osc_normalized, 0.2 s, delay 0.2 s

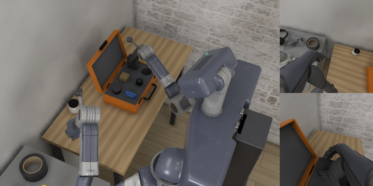R 573 -523 958, 54 5 -84, -1 -100 -6, 33, tips 15 21 124, 24 69 126, 6 69 125, -10 43 56, -22 41 51. L 498 81 1139, -3 -59 -81, -76 -52 40, 96, tips 15 12 123, 21 -106 124, 4 -106 125, -13 -107 122, -28 -104 102. Base. Camera -43 728 2324, 27 -58 -77, -90 -43 1

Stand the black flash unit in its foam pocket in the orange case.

[-0.012, 0.016, -0.022, -0.037, -0.027, 0.000, 0.63, 0.000, 0.000, 0.000, 0.000, 0.000, 0.000, 0.000, 0.000, 0.000, 0.000, 0.000, 0.000, 0.000, 0.000, 0.000, 0.000, 0.000, 0.000, 0.000, 0.000, 0.000, -1.00, 0.000, 0.000, 0.000, 0.000, 0.000, 0.000, 0.000, 0.000, 0.000, 0.000, 0.000, 0.000, 0.000, 0.000, 0.000, 0.000, 0.000, 0.000]
